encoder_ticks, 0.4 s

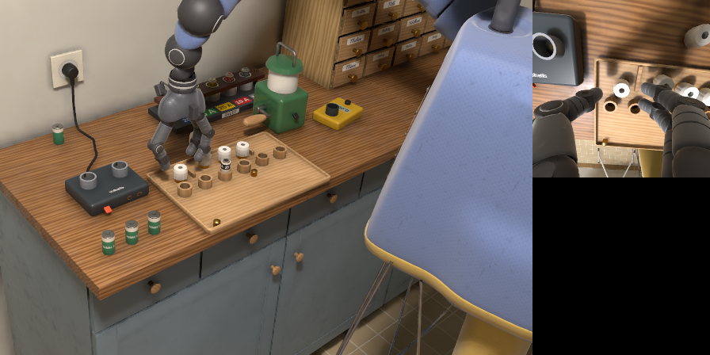R joints 119 0 -117 106 -56 21 -61, 627 180 932, 0 0 -100, -23 -97 0, 62, tips 0 -43 176, 15 41 178, -15 41 178. Torso joints 628. Camera -201 1221 1817, 41 -71 -57, -83 -55 9
3407,2048,714,3259,1410,2283,1356,62,0,-43,176,15,41,178,-15,41,178,628

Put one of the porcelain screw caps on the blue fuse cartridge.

3405,2047,713,3258,1411,2281,1356,45,0,-33,176,15,31,178,-15,31,178,628
